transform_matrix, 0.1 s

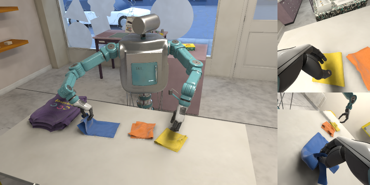R 518 -388 878, -1 -1 -100, 24 97 -2, 0, tips 16 42 122, 24 54 124, 5 56 124. L 662 128 900, -31 -32 -90, -95 10 29, 34, tips 15 -22 124, 21 -71 125, 4 -71 125. Base. Camera 1570 -64 1618, -88 1 -48, 3 100 -4
right matrix: -0.970 0.245 -0.007 0.518 0.245 0.970 -0.014 -0.388 0.003 -0.015 -1.000 0.878; gripper: 0.000; thumb: 0.016 0.042 0.122; index: 0.024 0.054 0.124; middle: 0.005 0.056 0.124
left matrix: 0.006 -0.952 -0.306 0.662 -0.942 0.097 -0.322 0.128 0.336 0.290 -0.896 0.900; gripper: 0.034; thumb: 0.015 -0.022 0.124; index: 0.021 -0.071 0.125; middle: 0.004 -0.071 0.125
base: 0.000 0.000 0.000

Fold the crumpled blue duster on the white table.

right matrix: -0.971 0.238 -0.015 0.522 0.239 0.969 -0.058 -0.374 0.000 -0.060 -0.998 0.885; thumb: 0.019 0.069 0.108; index: 0.020 0.036 0.115; middle: 0.005 0.047 0.120
